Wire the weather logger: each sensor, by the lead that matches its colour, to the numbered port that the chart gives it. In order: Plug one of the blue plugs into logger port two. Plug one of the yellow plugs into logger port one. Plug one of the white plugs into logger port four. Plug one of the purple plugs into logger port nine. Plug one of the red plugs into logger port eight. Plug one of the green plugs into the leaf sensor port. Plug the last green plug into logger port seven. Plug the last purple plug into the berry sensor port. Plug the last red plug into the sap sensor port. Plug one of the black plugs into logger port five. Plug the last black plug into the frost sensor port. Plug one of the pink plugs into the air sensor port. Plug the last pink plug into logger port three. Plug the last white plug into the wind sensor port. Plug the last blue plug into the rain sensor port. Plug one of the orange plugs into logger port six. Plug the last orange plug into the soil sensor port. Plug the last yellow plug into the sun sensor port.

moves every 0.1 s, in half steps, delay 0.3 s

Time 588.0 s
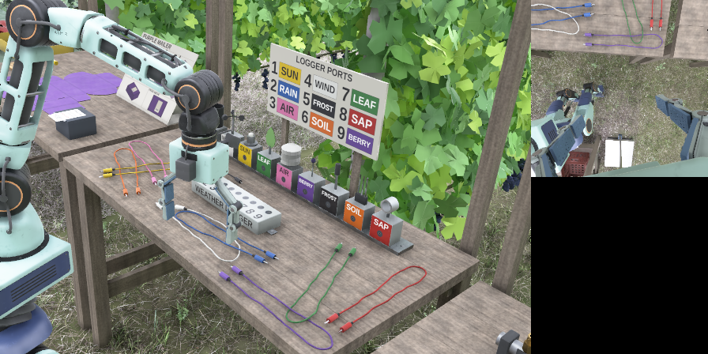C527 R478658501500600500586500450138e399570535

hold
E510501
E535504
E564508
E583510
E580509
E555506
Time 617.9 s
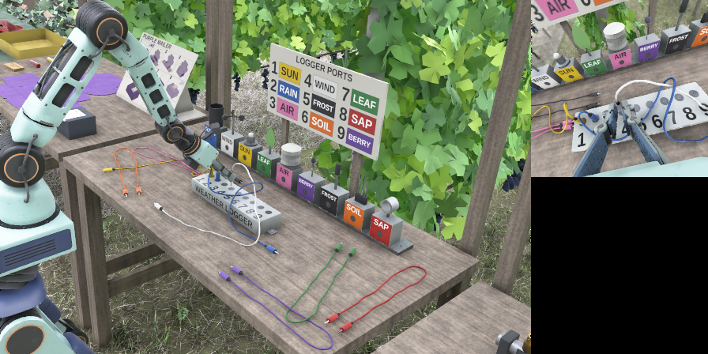C527 R482706655553571547566501425011e414583587

R500510500502500494500
R501514498501500496500
R500518500
R498520499
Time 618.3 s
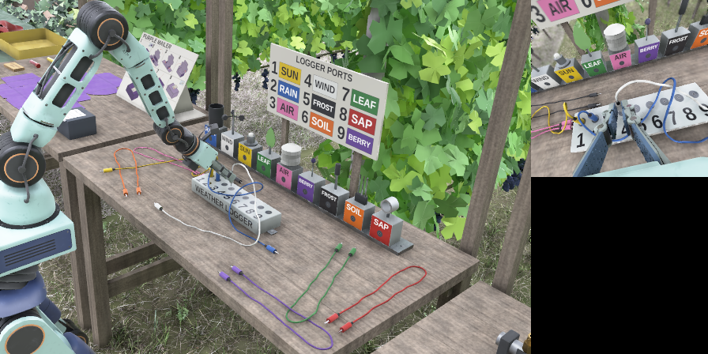C527 R482707655554569548566500425011e415583588

R498522499499500502500
R497528497496500505500
R495532496495500506500
R494536495
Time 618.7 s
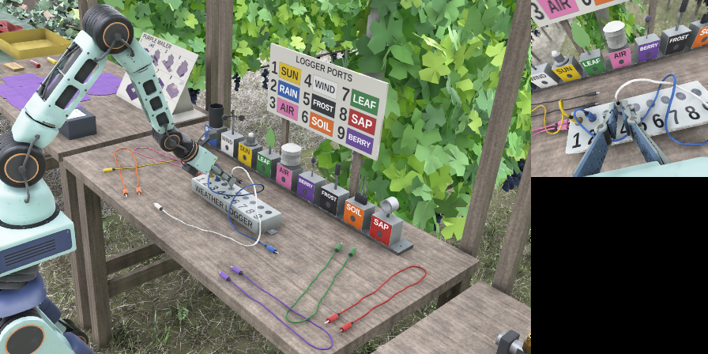C527 R482710655556567548566499425011e417585590

R492538493493500508500
R492538493
hold
R492536493
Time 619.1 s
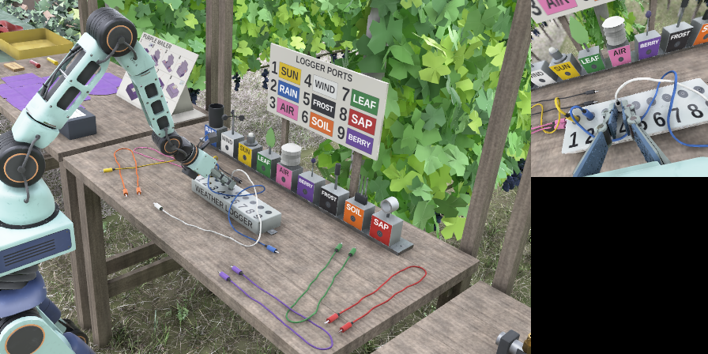C527 R482713655556567548566499425011e419587591

R494524495496500507500
R497512497496500505500
R497510497496500505500
hold
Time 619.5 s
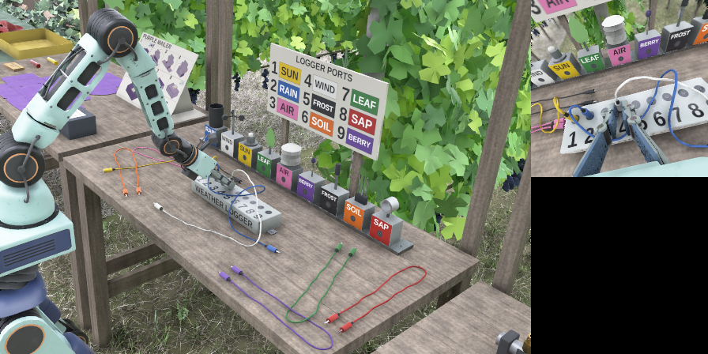C527 R482713655556568548566499425011e420588591

hold
R500502497499500502500
R501496498500500500500
R501494498
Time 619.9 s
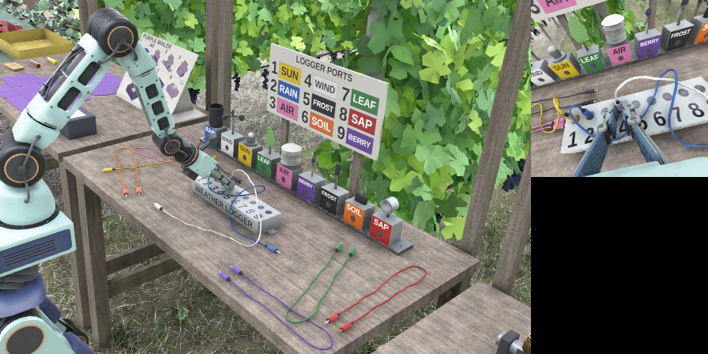C527 R482713655556568548566499425011e419587591

R501494498500500500511
hold
hold
hold
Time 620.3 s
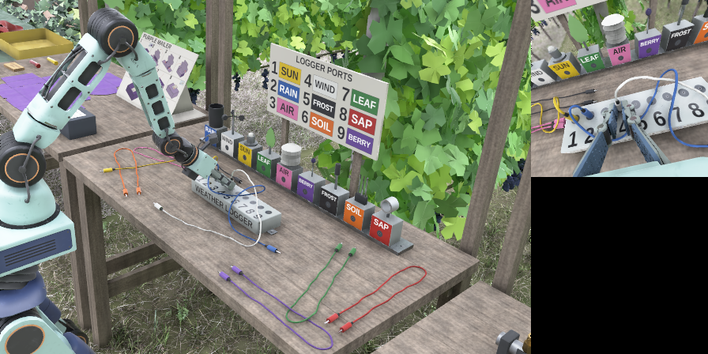C527 R482713655555568548566499425011e419587591

R499500502
R494496498
R488492489
R479484481
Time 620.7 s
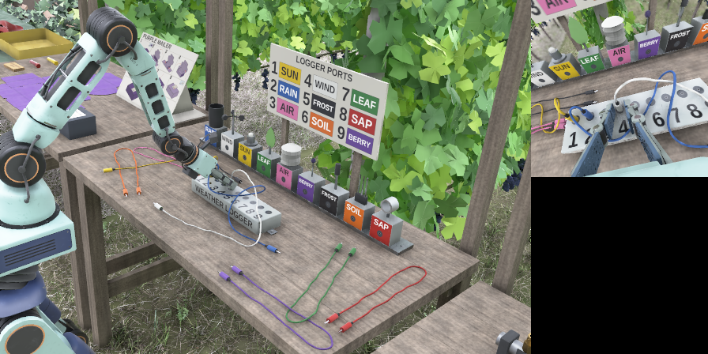C527 R482713655555568548566499425022e419587590

R473476473500502500500
R472466462499508507500
R476460449498514514500
R489458434497520521500
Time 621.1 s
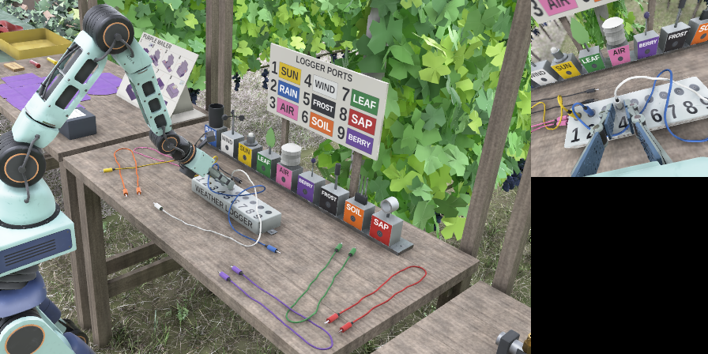C527 R480711653555568548566499425022e416585589

R501466421498528530505
R517478405498536538500
R526486395497538543500
R530494388499540544500
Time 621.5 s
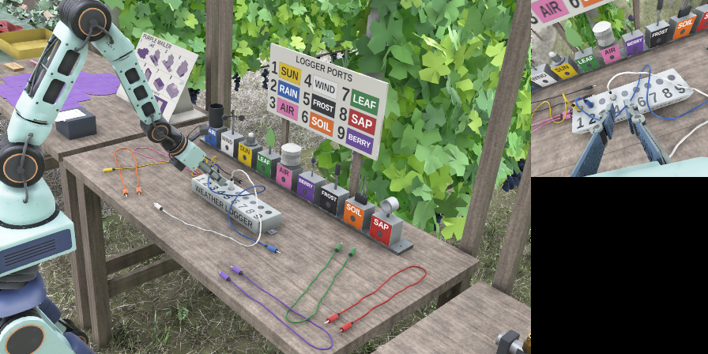C527 R475702642553574542558504419022e405576581

R531500386500542545500
R531502386501542544500
R531502386503540542500
R527502388503540542500
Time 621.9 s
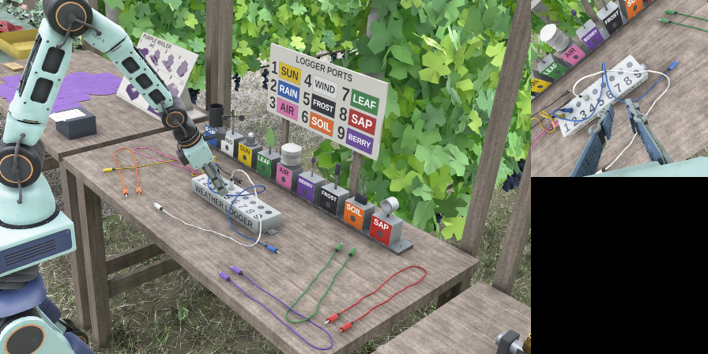C527 R479699620538588528530517406027e401572571

R528500386504540544500
R528500386506540545500
R527502388506538545500
R527508393508536545500
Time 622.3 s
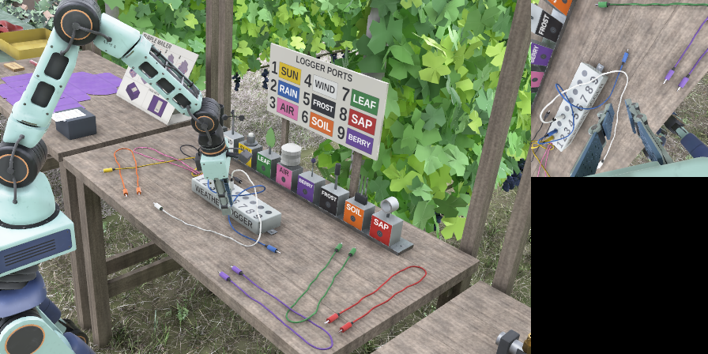C527 R486699595515597522493523403027e409576566

R526516398509538545500
R523530408508536545500
R519544418510532543500
R516554437511528539500
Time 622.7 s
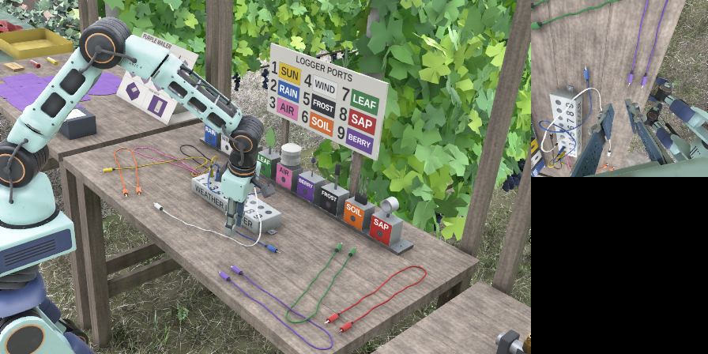C527 R493699571488596526458519411027e426587558

R511554457508522531500
R507542474504516522500
R503528484504510514500
R502514494
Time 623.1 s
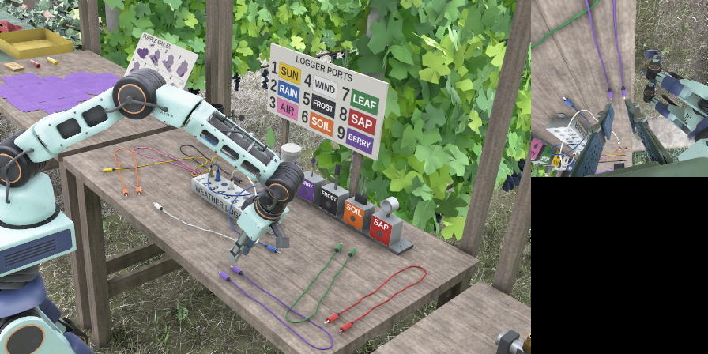C527 R497707553466586539433507426027e444611547

R501504498
hold
hold
R493506508502500501500
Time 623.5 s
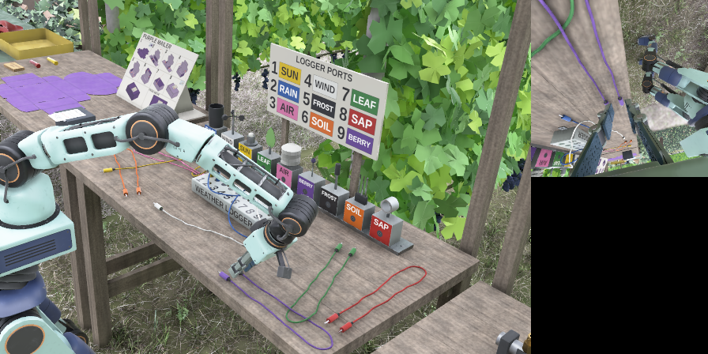C527 R498714548459580544427500432027e450624542

R485510517505500507500
R476518524508500509500
R469526532512500511500
R471530530512500511500
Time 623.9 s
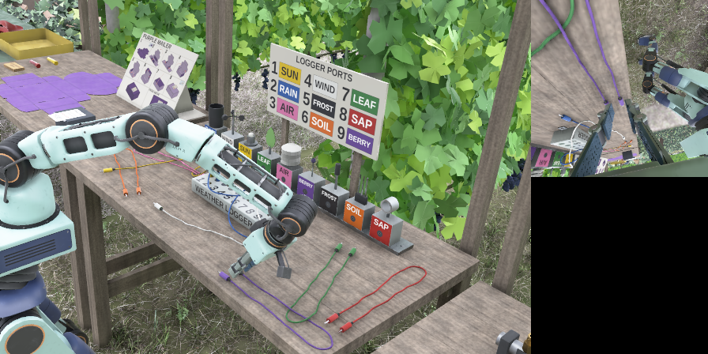C527 R498714549459580545427501432027e449624542

R477532523509500508500
R485532514506500505500
R495526506
R500516500
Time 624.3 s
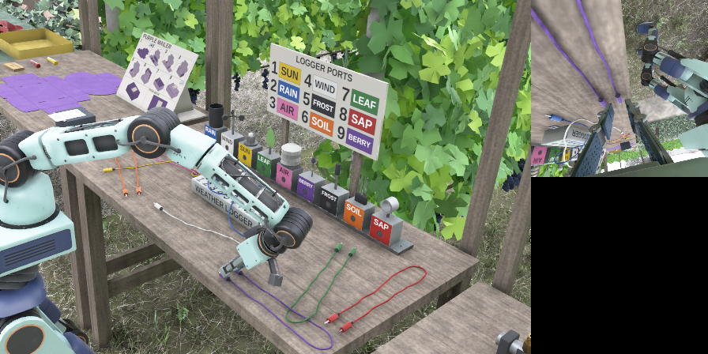C527 R492719555453573550427500432027e450627542

R501508498498500499473
hold
R500502500
hold
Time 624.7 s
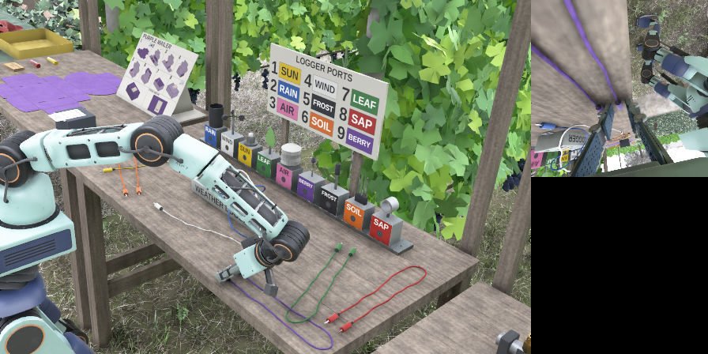C527 R490725557451570552427500432027e452631541

hold
hold
hold
R500492500500498500500
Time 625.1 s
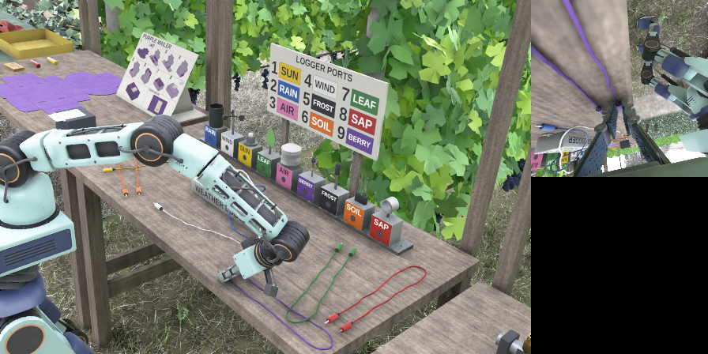C527 R490725557452571552427500432012e452631541

R500484503501498498500
R502470510502494489500
R505460518501490477500
R512452535502482464500
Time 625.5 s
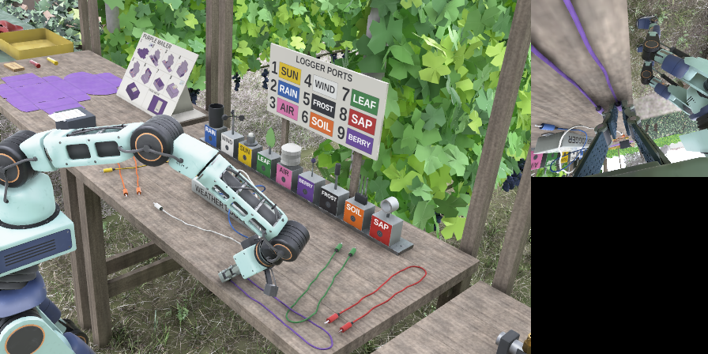C527 R490725557451571551427500431011e452630542

R517452550503476454500
R521460567502468443500
R523470576500464436500
R528476583499460435500
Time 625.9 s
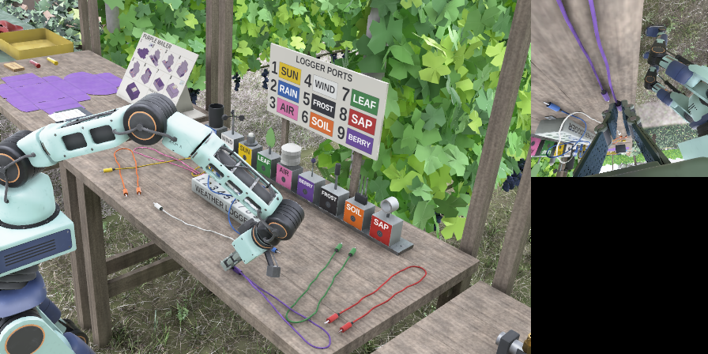C527 R492717561460577549434513426011e447617544

R531478589499458435500
R531482589496458435500
R530482590493456435500
R528480589493456435500
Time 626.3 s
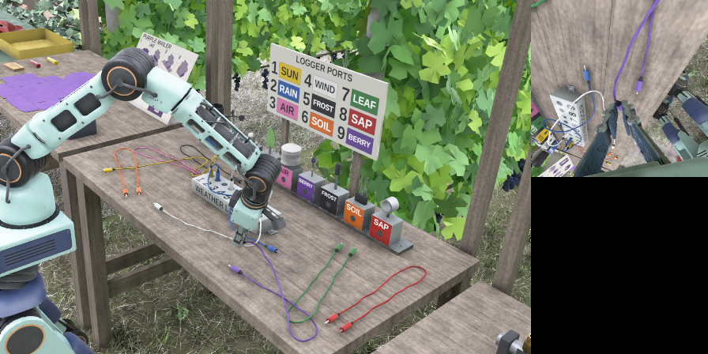C527 R497710578486589543468537413011e435596552

R530480587492458437500
R531480586492458437500
R529484585492460437500
R526492573494466444500
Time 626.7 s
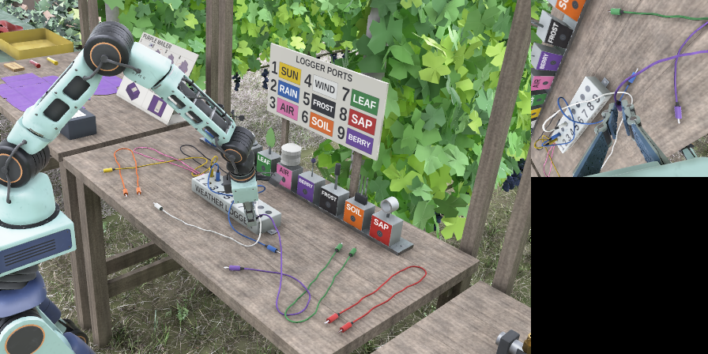C527 R503706598517590539517537409011e425586556

R522500562496470454500
R518508546497478468500
R512514526497488479500
R505516515499494489500
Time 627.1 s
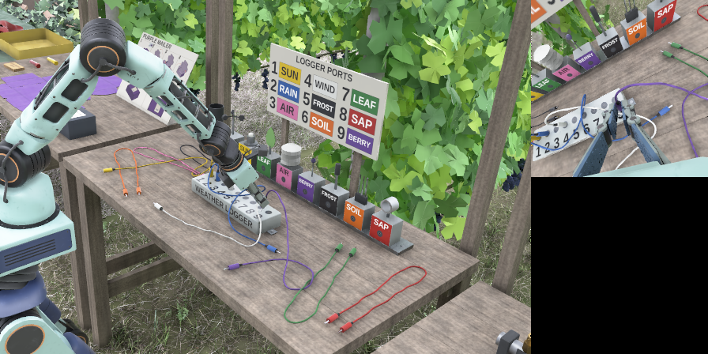C527 R508703616544579543556513418011e424586552

R502514504
hold
hold
R500500500
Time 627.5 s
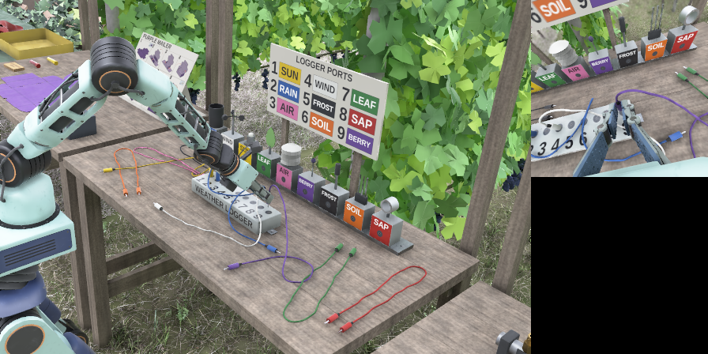C527 R511705623553571546566500425011e430594545

hold
R500502500
R500504500501500498500
R500506500501500496500
R501512498
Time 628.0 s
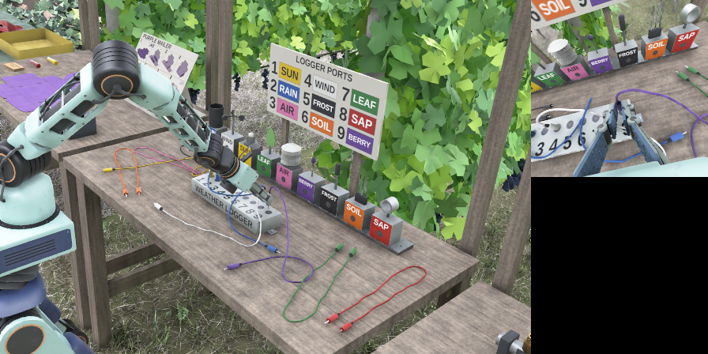C527 R511706623553571547566500425011e431595545

R500516500500500497500
R500518500
R498520499500500500500
R498522499500500503500
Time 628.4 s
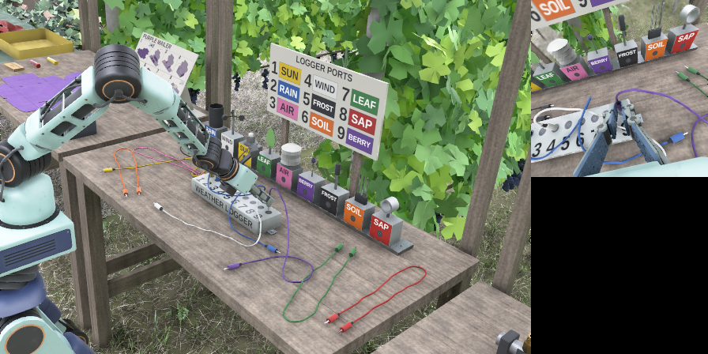C527 R511708623554570547566500425011e433597543

R498526499499500504500
R496530499496500505500
R494538498496500507500
R494536498
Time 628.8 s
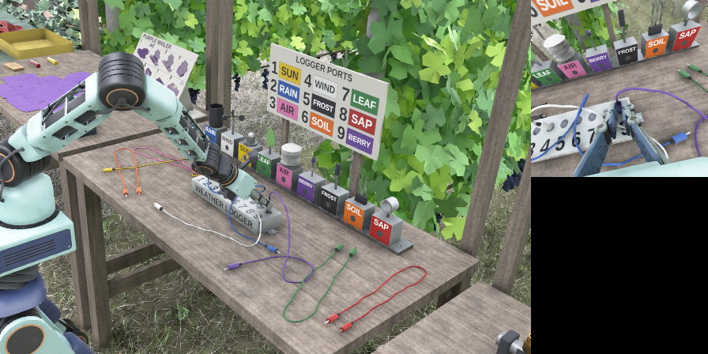C527 R511711623555569547566499425011e435600541

R494536498495500509500
hold
hold
R496520499498500506500
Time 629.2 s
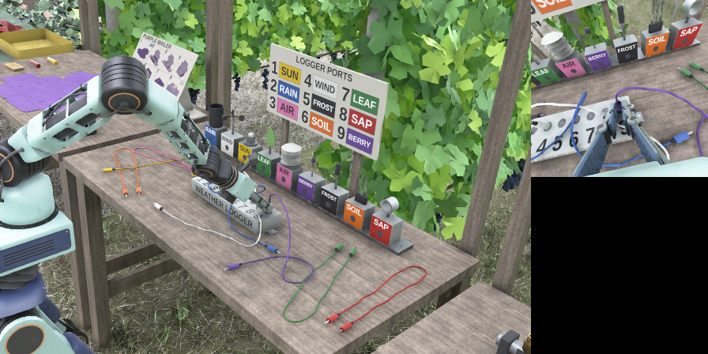C527 R511713623555569548566499425011e436602541

R496512499499500504500
R498510499
hold
hold
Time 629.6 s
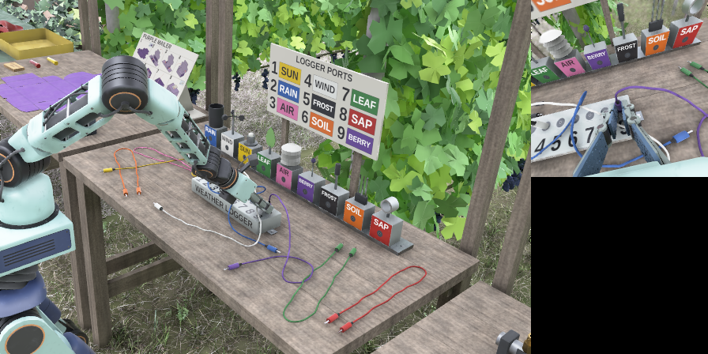C527 R511713623555569547566499425011e436601542

R498502499499500502500
R500496500500500500500
hold
R500496500501500498511
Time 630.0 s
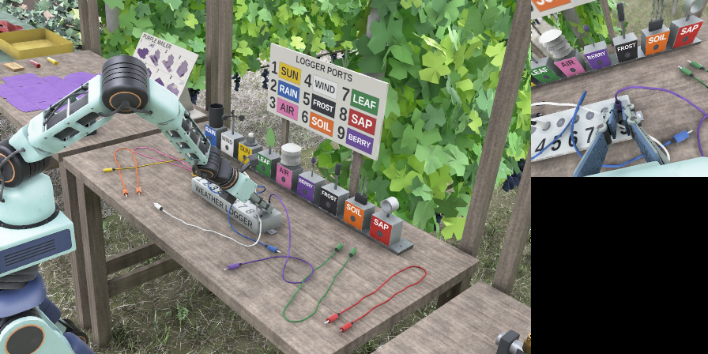C527 R511713623554570547566499425011e436601542

hold
hold
hold
R500500500
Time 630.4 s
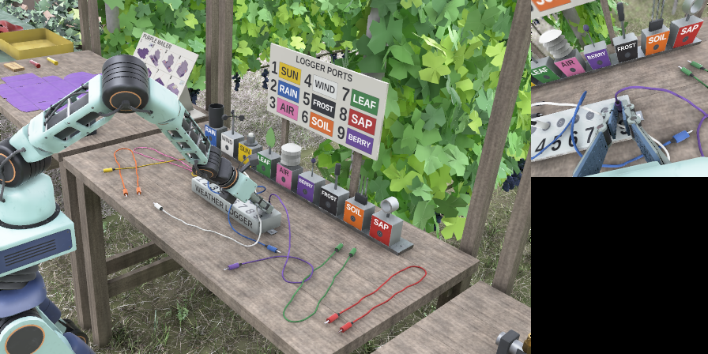C527 R511713623555569547566499425014e436601541

R495496496
R488490489
R477482480499500502500
R470476474499498504500
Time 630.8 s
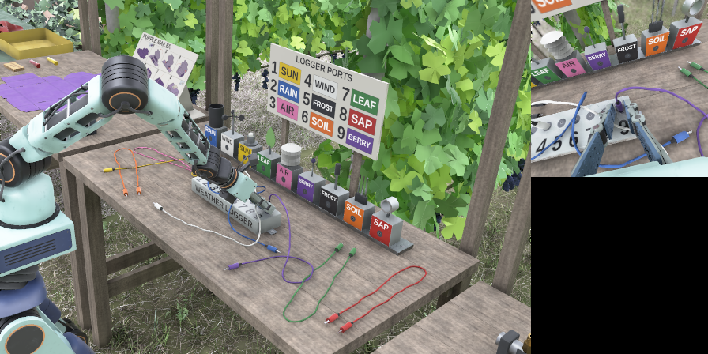C527 R511713623555569547566499425022e436601541

R465470470497496516500
R465468467493490529500
R471466469488486540500
R475468470481484552505
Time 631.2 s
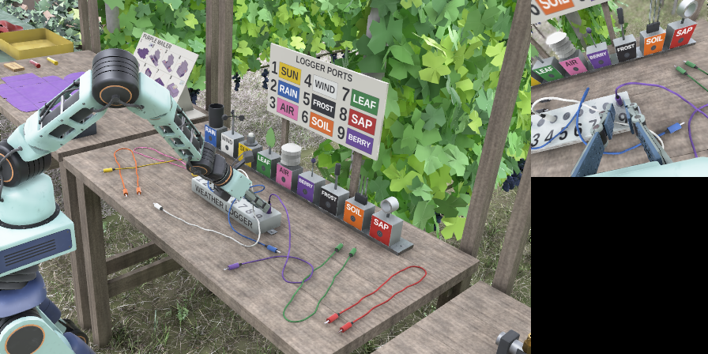C527 R506709619554570547566500425022e431596538

R480468472471482560500
R481474467462482565500
R479482457450486563500
R479488452443488556500
